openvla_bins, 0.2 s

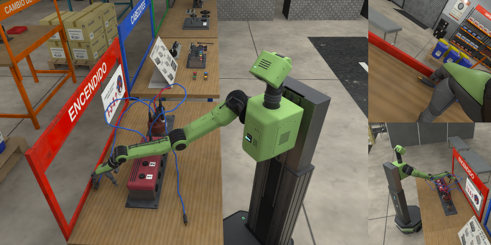R -411 314 1494, -1 83 55, -99 -8 9, 96, tips 16 -12 123, 21 106 124, 4 107 125, -13 107 122. Base. Camera 1149, -3 -81 -59

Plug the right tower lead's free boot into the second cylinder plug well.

128 133 131 128 127 127 255 128 128 128 128 128 128 128 128 128 128 128 128 128 128 128
